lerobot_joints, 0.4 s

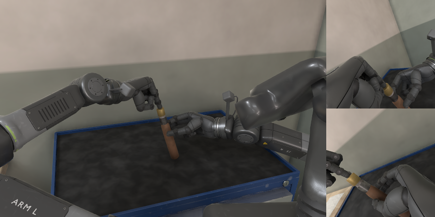R joints 86 21 -72 102 -128 34 -70, 503 167 102, -16 94 -29, 99 17 0, 19, tips 15 30 124, 24 64 125, 6 64 125, -10 43 56, -22 42 51. L joints -21 112 46 110 140 -27 -11, 497 203 183, 27 -55 -79, -71 44 -55, 0, tips 21 -44 80, 17 -50 125, 6 -43 74, -10 -40 66, -22 -39 60. Torso joints 207. Camera -214 222 494, 91 -5 -41, -4 -100 1
{"right_j1.pos": 85.9, "right_j2.pos": 20.8, "right_j3.pos": -71.5, "right_j4.pos": 102.0, "right_j5.pos": -128.2, "right_j6.pos": 34.1, "right_j7.pos": -70.3, "right_grip.pos": 20, "right_thumb_x.pos": 15.3, "right_thumb_y.pos": 30.2, "right_thumb_z.pos": 123.8, "right_index_x.pos": 23.5, "right_index_y.pos": 64.1, "right_index_z.pos": 125.4, "right_middle_x.pos": 5.9, "right_middle_y.pos": 64.4, "right_middle_z.pos": 125.1, "right_ring_x.pos": -9.9, "right_ring_y.pos": 42.8, "right_ring_z.pos": 55.6, "right_little_x.pos": -21.7, "right_little_y.pos": 41.5, "right_little_z.pos": 51.1, "left_j1.pos": -21.3, "left_j2.pos": 112.0, "left_j3.pos": 45.7, "left_j4.pos": 110.2, "left_j5.pos": 139.5, "left_j6.pos": -27.3, "left_j7.pos": -10.6, "left_grip.pos": 0, "left_thumb_x.pos": 20.8, "left_thumb_y.pos": -44.2, "left_thumb_z.pos": 80.1, "left_index_x.pos": 16.9, "left_index_y.pos": -50.2, "left_index_z.pos": 125.3, "left_middle_x.pos": 5.9, "left_middle_y.pos": -43.2, "left_middle_z.pos": 74.3, "left_ring_x.pos": -9.8, "left_ring_y.pos": -40.4, "left_ring_z.pos": 66.1, "left_little_x.pos": -22.4, "left_little_y.pos": -39.0, "left_little_z.pos": 59.5, "t1.pos": 206.7}

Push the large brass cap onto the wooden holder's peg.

{"right_j1.pos": 86.1, "right_j2.pos": 20.6, "right_j3.pos": -71.5, "right_j4.pos": 102.0, "right_j5.pos": -127.9, "right_j6.pos": 34.0, "right_j7.pos": -70.3, "right_grip.pos": 5, "right_thumb_x.pos": 17.3, "right_thumb_y.pos": 56.2, "right_thumb_z.pos": 113.8, "right_index_x.pos": 21.7, "right_index_y.pos": 49.9, "right_index_z.pos": 120.3, "right_middle_x.pos": 5.9, "right_middle_y.pos": 51.4, "right_middle_z.pos": 119.1, "right_ring_x.pos": -10.0, "right_ring_y.pos": 43.1, "right_ring_z.pos": 55.2, "right_little_x.pos": -21.1, "right_little_y.pos": 40.7, "right_little_z.pos": 51.9, "left_j1.pos": -23.0, "left_j2.pos": 112.3, "left_j3.pos": 44.8, "left_j4.pos": 111.4, "left_j5.pos": 138.8, "left_j6.pos": -25.7, "left_j7.pos": -11.1, "left_grip.pos": 0, "left_thumb_x.pos": 20.7, "left_thumb_y.pos": -44.1, "left_thumb_z.pos": 80.1, "left_index_x.pos": 16.9, "left_index_y.pos": -47.2, "left_index_z.pos": 124.3, "left_middle_x.pos": 5.9, "left_middle_y.pos": -43.2, "left_middle_z.pos": 74.2, "left_ring_x.pos": -9.9, "left_ring_y.pos": -39.7, "left_ring_z.pos": 66.7, "left_little_x.pos": -21.7, "left_little_y.pos": -39.0, "left_little_z.pos": 59.9, "t1.pos": 205.5}
